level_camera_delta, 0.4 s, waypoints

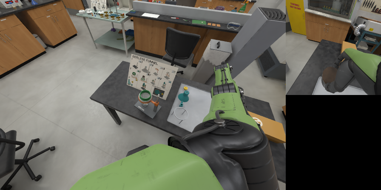R 633 587 485, 19 94 28, 83 0 -55, 33, tips 15 13 124, 16 77 126, 6 45 63, -10 42 57. Base. Camera 755, 0 83 56, 100 0 0

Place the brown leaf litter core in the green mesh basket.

R499399500501500500485t501515498i501485498m500500500r500500500 B500500500
